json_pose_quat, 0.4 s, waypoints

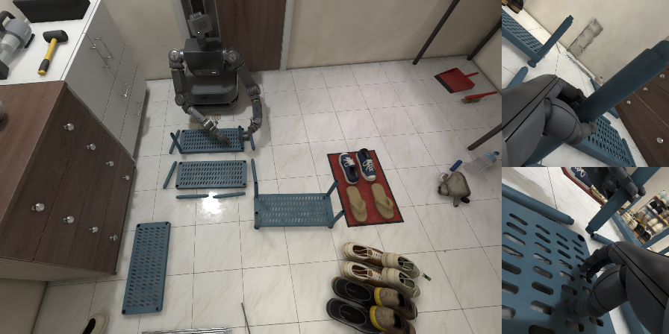R 560 124 52, 10 17 -98, 53 83 19, 41, tips 12 14 105, 20 67 105, 5 67 105, -8 34 56, -18 33 50. L 610 241 175, 29 -96 -3, -96 -29 0, 2, tips 12 -29 103, 21 -46 105, 4 -42 104, -9 -36 47, -18 -35 42. Base. Camera 1634 356 1559, -49 -2 -87, 1 100 -3
{"right": {"position": [0.560, 0.124, 0.052], "rotation": [0.023, 0.280, 0.955, 0.095], "gripper": 0.041, "thumb": [0.012, 0.014, 0.105], "index": [0.020, 0.067, 0.105], "middle": [0.005, 0.067, 0.105], "ring": [-0.008, 0.034, 0.056], "little": [-0.018, 0.033, 0.050]}, "left": {"position": [0.610, 0.241, 0.175], "rotation": [0.416, 0.576, -0.427, 0.560], "gripper": 0.002, "thumb": [0.012, -0.029, 0.103], "index": [0.021, -0.046, 0.105], "middle": [0.004, -0.042, 0.104], "ring": [-0.009, -0.036, 0.047], "little": [-0.018, -0.035, 0.042]}, "base": [0.000, 0.000, 0.000]}

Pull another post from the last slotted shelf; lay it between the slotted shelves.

{"right": {"position": [0.547, 0.076, 0.094], "rotation": [-0.061, 0.330, 0.926, 0.174], "gripper": 0.056, "thumb": [0.013, 0.005, 0.105], "index": [0.019, 0.073, 0.105], "middle": [0.005, 0.074, 0.105]}, "left": {"position": [0.621, 0.231, 0.169], "rotation": [0.364, 0.628, -0.522, 0.447], "gripper": 0.000, "thumb": [0.016, -0.054, 0.092], "index": [0.016, -0.031, 0.099], "middle": [0.004, -0.034, 0.099], "little": [-0.018, -0.035, 0.043]}}
